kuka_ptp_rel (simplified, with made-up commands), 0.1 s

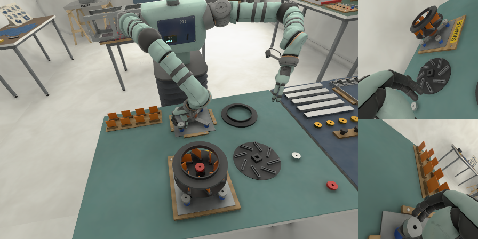R joints 106 4 -135 54 -72 102 -37, 474 -60 44, 0 0 -100, -61 -79 0, 36, tips 13 15 105, 20 64 105, 6 64 105. L joints 55 82 -50 100 104 -57 15, 531 332 172, -1 0 -100, -86 51 0, 48, tips 12 -9 104, 20 -69 105, 5 -69 106. Torso joints 256. Base. Camera 1098 -89 644, -74 3 -67, 13 99 -10

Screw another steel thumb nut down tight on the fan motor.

R: PTP_REL {A1 2.42, A2 0.19, A3 -0.01, A4 6.16, A5 -3.55, A6 -5.72, A7 -1.20}
R: GRIP(35.7)
L: GRIP(47.8)
